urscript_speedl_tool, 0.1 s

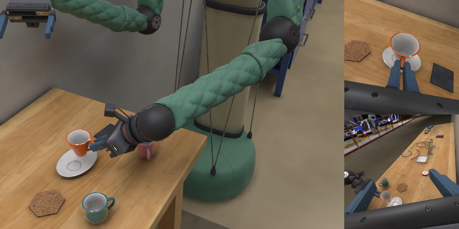R -373 421 909, 7 26 -96, -100 -1 -8, 110. L -181 664 750, -77 59 26, 32 0 95, 8. Camera 767, 2 60 80, 100 -3 0

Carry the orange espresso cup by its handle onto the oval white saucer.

speedl(in_tool([-0.002, 0.007, -0.005, 0.00, 0.00, 0.00]), a=5) # right
rq_move(0) # right
speedl(in_tool([-0.032, -0.016, 0.112, 0.00, 0.00, 0.00]), a=5) # left
rq_move(255) # left
